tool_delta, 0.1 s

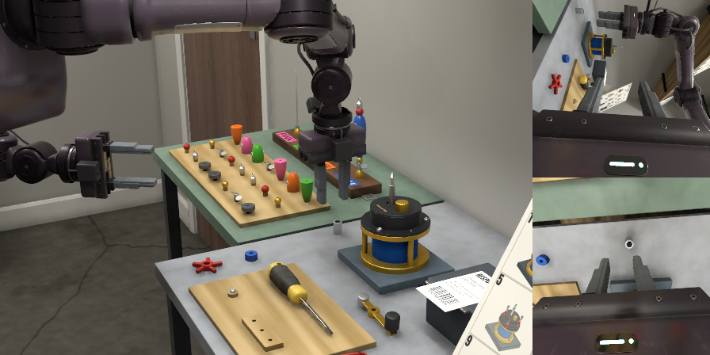R 96 608 1468, -1 100 0, 92 0 39, 33. L -226 533 1443, 98 0 -19, 0 -100 0, 50. Base. Camera 693, -1 36 93, 100 4 0

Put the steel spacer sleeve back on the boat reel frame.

R510515502499500500500 L500500500500500500500 B500500500
